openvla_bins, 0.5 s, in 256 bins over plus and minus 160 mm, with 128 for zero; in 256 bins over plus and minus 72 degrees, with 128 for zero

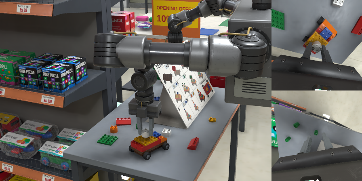R 208 -76 2111, 4 93 37, 100 -7 7, 37. L 37 152 1478, 4 93 37, 94 10 -33, 30. Base. Camera 788, -4 -92 -38

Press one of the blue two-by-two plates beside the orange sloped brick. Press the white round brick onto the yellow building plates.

128 128 128 128 128 128 85 128 136 132 128 128 128 0 128 128 128
